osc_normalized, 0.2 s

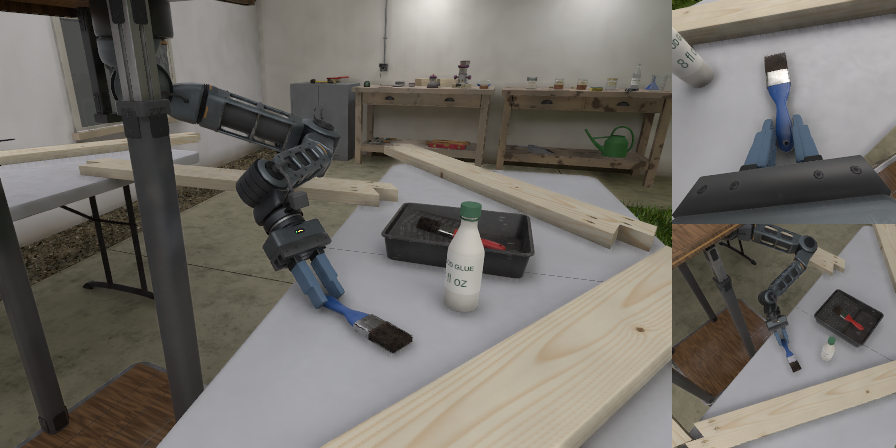R 146 -523 697, -28 -70 -65, -93 37 0, 26. Camera -384 -799 1040, 84 41 -35, 44 -90 0

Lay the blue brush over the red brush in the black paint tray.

[0.000, 0.000, 0.000, 0.000, 0.000, 0.000, 1.00]
